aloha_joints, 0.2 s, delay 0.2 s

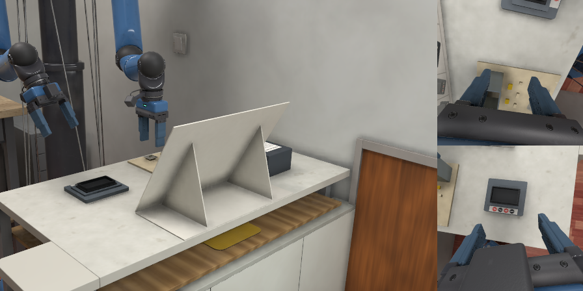R joints -16 1 107 15 -79 -26, 511 -32 174, 39 37 -84, 69 -73 -1, 94. L joints 1 13 89 0 -102 114, 517 226 122, 0 0 -100, -90 -43 0, 65. Torso joints 815. Base. Camera 1901 -63 562, -90 32 -31, 33 94 4
[0.024, 0.229, 1.557, -0.001, -1.785, 1.993, 0.69, -0.283, 0.023, 1.868, 0.258, -1.382, -0.457, 1.00, 0.815, 0.000, 0.000, 0.000]

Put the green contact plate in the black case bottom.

[0.278, 0.093, 1.764, -0.008, -1.860, 1.738, 0.69, -0.283, 0.023, 1.867, 0.257, -1.382, -0.457, 1.00, 0.815, 0.000, 0.000, 0.000]
